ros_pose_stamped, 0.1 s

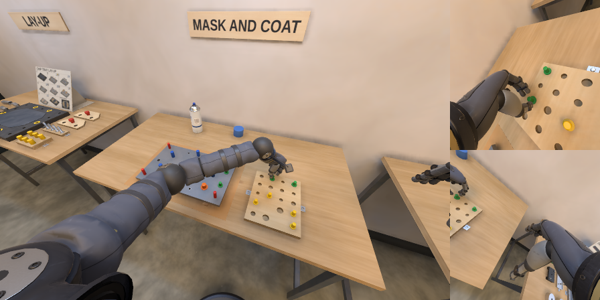R 461 -371 277, 0 0 -100, 100 0 0, 96, tips 15 -12 123, 21 106 124, 4 106 125, -13 107 122, -28 104 102. L 624 -45 59, 0 0 -100, -81 58 0, 19, tips 15 -30 125, 23 -64 125, 6 -64 125, -10 -40 66, -21 -39 60. Base. Head 18 41. Camera 131 25 594, 71 23 -66, 31 -95 0
right_pose: {position: {x: 0.4605, y: -0.3712, z: 0.2775}, orientation: {x: -0.707, y: -0.707, z: 0.000, w: 0.001}}
right_gripper: {position: 0.0960}
right_thumb: {thumb_x: 0.0150, thumb_y: -0.0120, thumb_z: 0.1231}
right_index: {index_x: 0.0211, index_y: 0.1056, index_z: 0.1242}
right_middle: {middle_x: 0.0040, middle_y: 0.1063, middle_z: 0.1253}
right_ring: {ring_x: -0.0125, ring_y: 0.1067, ring_z: 0.1216}
right_little: {little_x: -0.0281, little_y: 0.1044, little_z: 0.1022}
left_pose: {position: {x: 0.6239, y: -0.0450, z: 0.0586}, orientation: {x: 0.458, y: -0.889, z: -0.002, w: 0.002}}
left_gripper: {position: 0.0190}
left_thumb: {thumb_x: 0.0153, thumb_y: -0.0297, thumb_z: 0.1247}
left_index: {index_x: 0.0233, index_y: -0.0637, index_z: 0.1251}
left_middle: {middle_x: 0.0063, middle_y: -0.0636, middle_z: 0.1254}
left_ring: {ring_x: -0.0098, ring_y: -0.0399, ring_z: 0.0660}
left_little: {little_x: -0.0210, little_y: -0.0393, little_z: 0.0595}
base: {forward: 0.0000, left: 0.0000, turn_left: 0.000}
head: {pan: 0.311, tilt: 0.721}

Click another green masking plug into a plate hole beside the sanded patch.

right_pose: {position: {x: 0.4603, y: -0.3704, z: 0.2775}, orientation: {x: -0.707, y: -0.707, z: 0.000, w: 0.000}}
left_pose: {position: {x: 0.6238, y: -0.0443, z: 0.0425}, orientation: {x: 0.457, y: -0.889, z: 0.002, w: 0.002}}
left_gripper: {position: 0.0195}
left_index: {index_x: 0.0234, index_y: -0.0641, index_z: 0.1254}
left_middle: {middle_x: 0.0063, middle_y: -0.0634, middle_z: 0.1256}
left_ring: {ring_x: -0.0098, ring_y: -0.0398, ring_z: 0.0656}
left_little: {little_x: -0.0209, little_y: -0.0387, little_z: 0.0596}
